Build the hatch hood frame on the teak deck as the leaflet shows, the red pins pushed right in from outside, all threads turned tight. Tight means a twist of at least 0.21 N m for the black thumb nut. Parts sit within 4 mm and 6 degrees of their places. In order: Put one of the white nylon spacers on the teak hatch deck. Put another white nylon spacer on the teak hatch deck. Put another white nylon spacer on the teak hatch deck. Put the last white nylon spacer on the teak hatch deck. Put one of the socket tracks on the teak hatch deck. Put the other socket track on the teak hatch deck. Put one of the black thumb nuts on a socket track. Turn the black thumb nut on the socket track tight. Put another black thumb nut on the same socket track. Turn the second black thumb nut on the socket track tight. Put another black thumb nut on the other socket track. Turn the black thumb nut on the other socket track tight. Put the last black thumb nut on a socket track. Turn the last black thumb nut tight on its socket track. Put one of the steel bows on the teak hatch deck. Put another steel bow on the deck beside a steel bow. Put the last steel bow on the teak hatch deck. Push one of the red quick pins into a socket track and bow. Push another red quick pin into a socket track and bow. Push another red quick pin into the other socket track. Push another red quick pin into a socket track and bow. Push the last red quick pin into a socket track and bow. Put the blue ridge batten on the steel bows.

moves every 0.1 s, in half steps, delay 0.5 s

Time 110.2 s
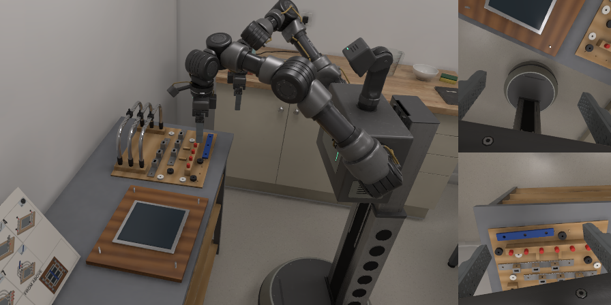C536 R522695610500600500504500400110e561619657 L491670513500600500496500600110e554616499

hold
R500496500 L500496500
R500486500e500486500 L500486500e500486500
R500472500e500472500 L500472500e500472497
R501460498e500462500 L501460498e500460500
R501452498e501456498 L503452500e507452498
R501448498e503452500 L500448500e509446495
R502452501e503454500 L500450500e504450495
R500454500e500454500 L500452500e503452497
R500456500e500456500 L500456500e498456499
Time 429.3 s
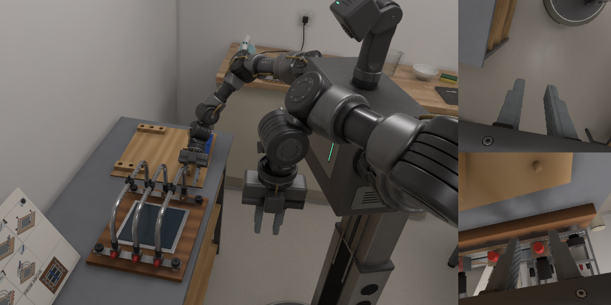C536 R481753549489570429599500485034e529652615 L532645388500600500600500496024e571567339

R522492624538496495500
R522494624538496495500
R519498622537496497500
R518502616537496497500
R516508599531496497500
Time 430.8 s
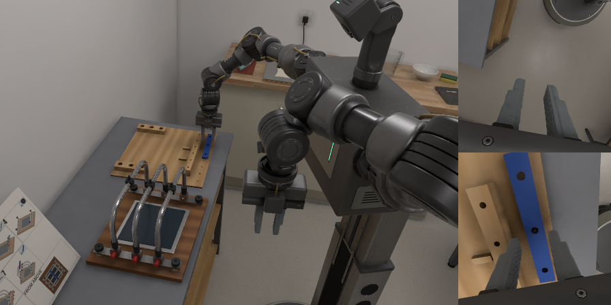C536 R494752623500600500600500492034e537638623 L532645388500600500600500496024e571567339

R503530500
R501530498
R501528498
R500524500
R500514500
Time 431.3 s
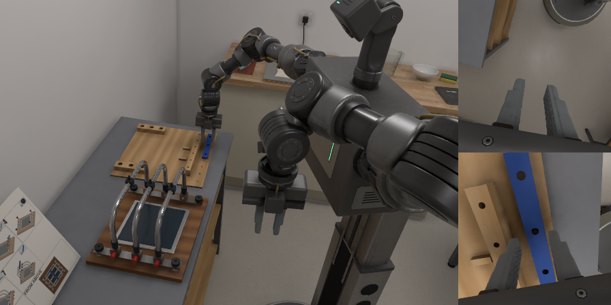C536 R494754622500600500600500492034e537639622 L532645388500600500600500496024e571567339

hold
hold
hold
hold
R500500500500500500467
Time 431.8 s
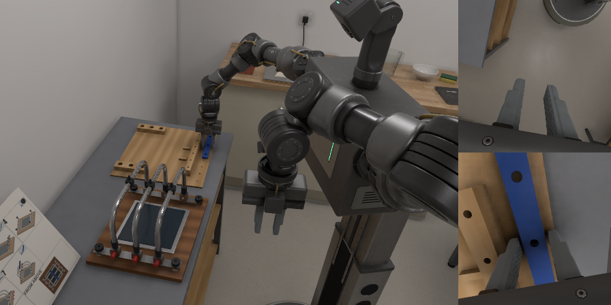C536 R494761622500600500600500492034e534643620 L532645388500600500600500496024e571567339

hold
hold
hold
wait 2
R500490500
R501472498
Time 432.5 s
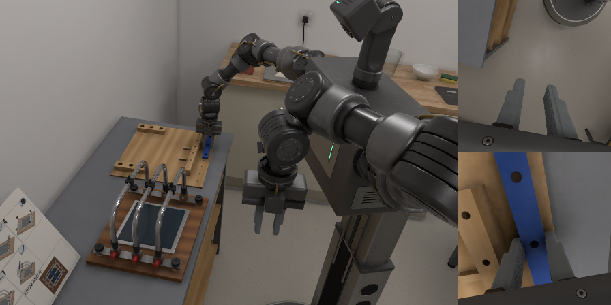C536 R494761622500600500600500492025e534643620 L532645388500600500600500496024e571567339

R498452493500498500500
R494436482500494500500
R489428460500486497500
R481428432501478496500
R473434410499472494500
R468442398499466494500
R469448394501464493500e446498474
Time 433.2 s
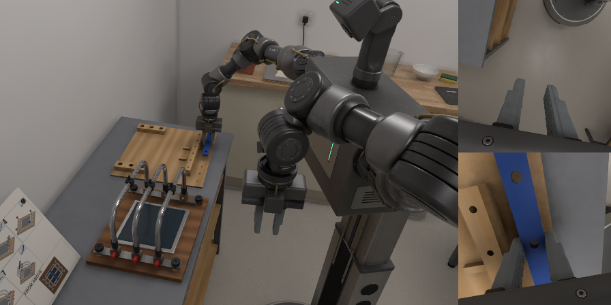C536 R494756622500600500600500492025e536640622 L532645388500600500600500496024e571567339

R469450394501464493500e433494465
R468452391501464493500
R468454391502464494500
R468456388502464494500e416478438
R467458389502464494500e411450426
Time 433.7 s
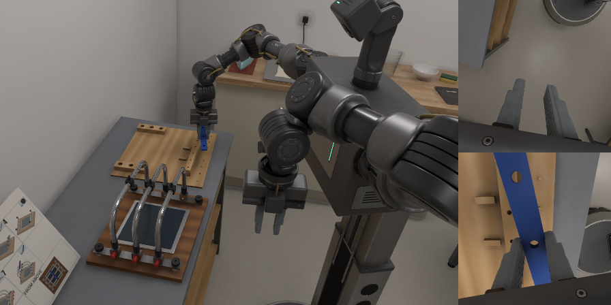C536 R488736601503600500598497517025e531635620 L532645388500600500600500496024e571567339

R465456388502464494500e405432411 Le500500500
R466458391504464495500e413432402
R469458394504464495500e425440396
R467456389504464495500e433444390
R467460392504464495500e442458388
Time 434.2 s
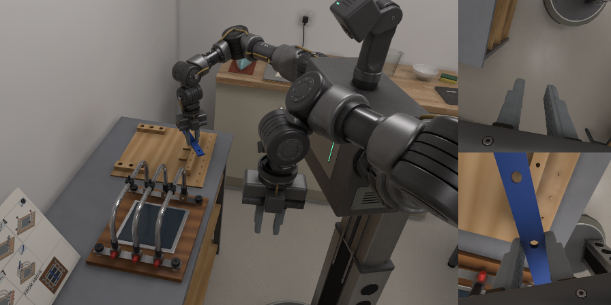C536 R480725574507600504589492546025e515633610 L532645388500600500600500496024e571567339

R466460391504464495500e452460382
R465464388504462495500e461454374
R464464387504462498500
R465466388504464498500
R467468389504464498500
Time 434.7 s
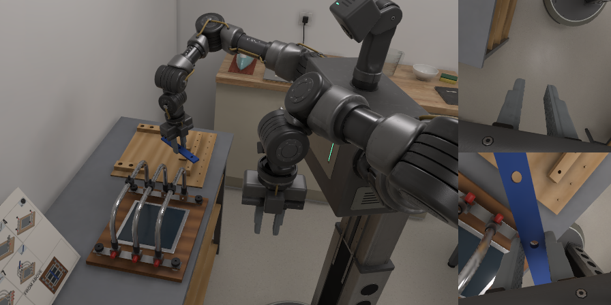C536 R470713542510599511565486574025e489614577 L532645388500600500600500496024e571567339

R469480402506466499500
R472492417504470501500
R480504442503480500500
R488516464500488500500
R494518485500494500500
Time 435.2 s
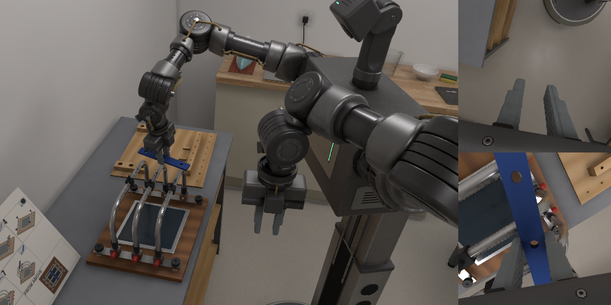C536 R460703512508598518536480591025e482606543 L532646388500600500600500496024e571567339

hold
hold
hold
hold
R500502500
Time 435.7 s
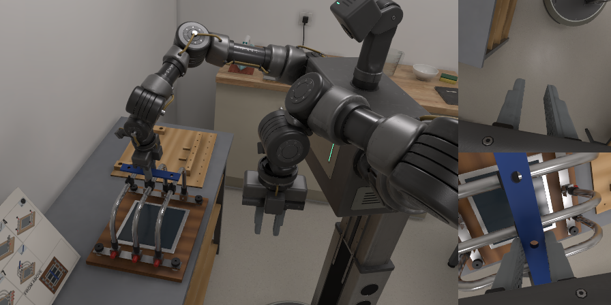C536 R455703496505597522517477596025e482607526 L532646388500600500600500496024e571567339

R500506500
R502510501
R502510501
R502510501
R500510500
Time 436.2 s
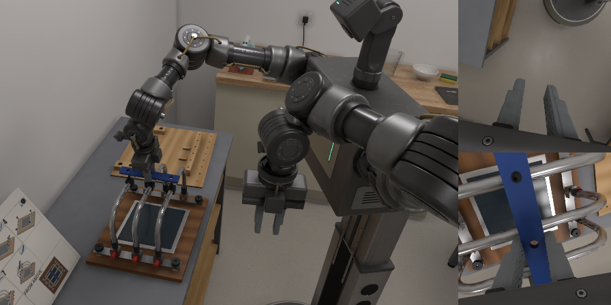C536 R454704495505597522516477596025e482608525 L532645388500600500600500496024e571567339

R500510500
R500510500
R502510501
R502510501
R502510501
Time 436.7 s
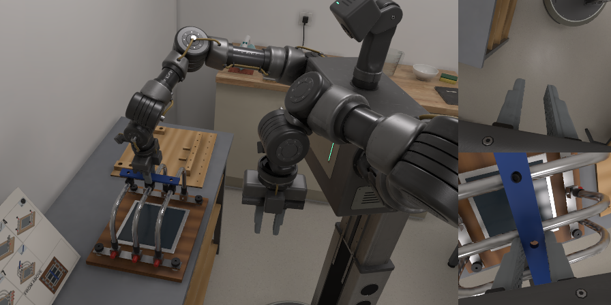C536 R454707495505597522516477596025e481610524 L532645388500600500600500496024e571567339

R500510500
R500506500
hold
hold
R500502500
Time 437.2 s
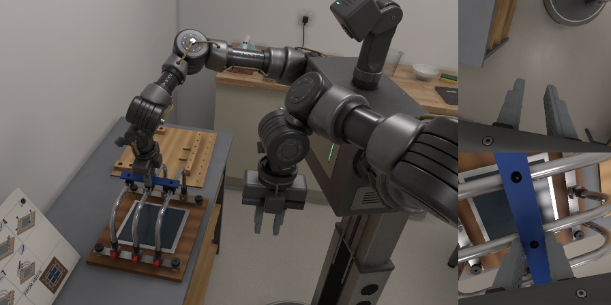C536 R454709495505597522516477596025e481612524 L532645388500600500600500496024e571567339

hold
R500502500500500500531
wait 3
R499506494
hold
R499496492
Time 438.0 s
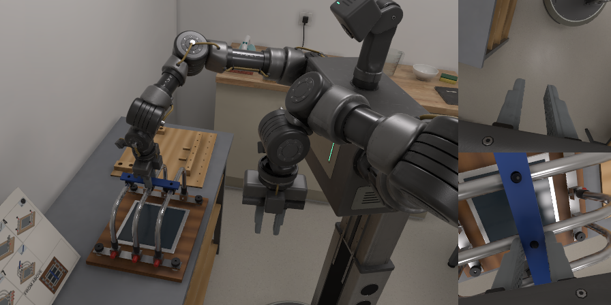C536 R454710495504597522516477596025e481613524 L532645388500600500600500496024e571567339

R499478492
R508456491e506462502
R521438487497500500500e508450509
R536428478493500502500e513434513
R549420473492500501500e518424515
